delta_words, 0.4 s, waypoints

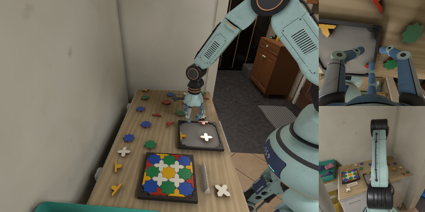R 158 529 739, 0 100 0, 49 0 87, 42, tips 0 -29 147, 25 14 147, -25 14 147. Base. Camera 591, -1 52 85, 100 1 0

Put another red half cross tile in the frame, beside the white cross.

R left 43 down 1 away 2 ccw 31t500500500i500500500m500500500 B500500500
